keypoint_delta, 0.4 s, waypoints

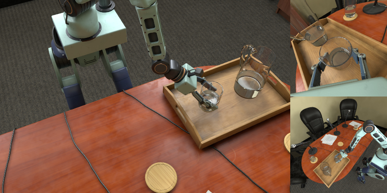R 261 894 662, 76 64 -8, -11 0 -99, 80. Camera 969, -1 80 60, 100 1 0

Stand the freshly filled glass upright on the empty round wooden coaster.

R490455487502499486500499505
